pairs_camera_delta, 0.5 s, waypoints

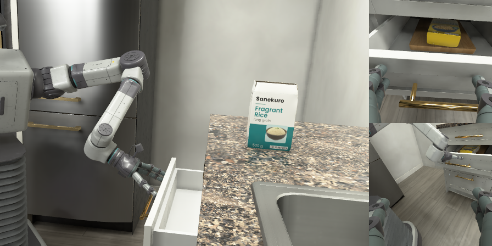R -589 46 905, 68 30 67, 56 38 -74, 126, tips 0 -75 146, 12 74 147, -12 74 147. L -87 202 1129, 84 54 6, -8 23 -97, 126, tips 0 75 145, 12 -75 146, -12 -74 146. Camera 546, 7 -97 -23

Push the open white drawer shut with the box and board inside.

R: position x=+0 y=+0 z=+0 | L: position x=+118 y=+11 z=-10 rotation rx=-0.6 ry=+2.2 rz=-5.3 thumb thumb_x=+0 thumb_y=+0 thumb_z=+0 index index_x=+0 index_y=+6 index_z=+3 middle middle_x=+0 middle_y=-1 middle_z=+0
